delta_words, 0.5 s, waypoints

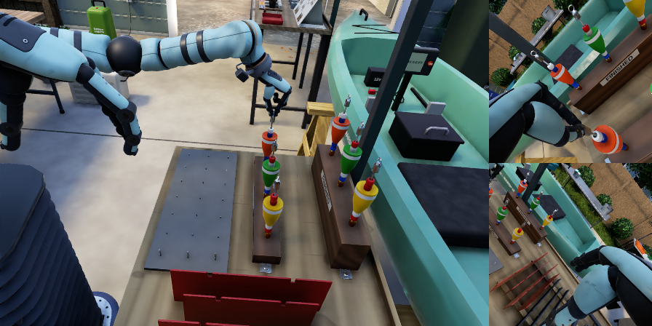R -141 171 230, 0 100 0, 99 0 14, 81, tips 13 -10 103, 18 89 104, 3 90 105. L 109 407 713, 0 100 0, -100 0 -4, 0, tips 12 -31 104, 14 -41 105, 5 -38 54. Base. Camera 616, 5 63 77, 100 -7 0

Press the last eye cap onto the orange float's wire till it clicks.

R right 1 tipaway 0 L left 1 up 4 tipaway 0t502492498i501506499m500500501 B500500500
